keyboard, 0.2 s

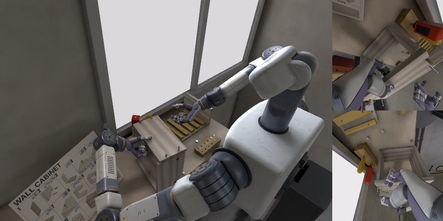R 63 726 866, -99 0 13, -5 93 -37, 35, tips 15 21 125, 24 72 125, 6 72 125, -10 41 66, -21 40 60. L -51 779 713, 90 0 44, 0 -100 -2, 27, tips 15 -26 125, 23 -67 125, 7 -68 126, -10 -40 66, -21 -39 59. Base. Camera 1031, 2 64 77, 100 -4 0

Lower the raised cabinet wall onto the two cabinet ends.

R> d3 f14 s23 i6 q6
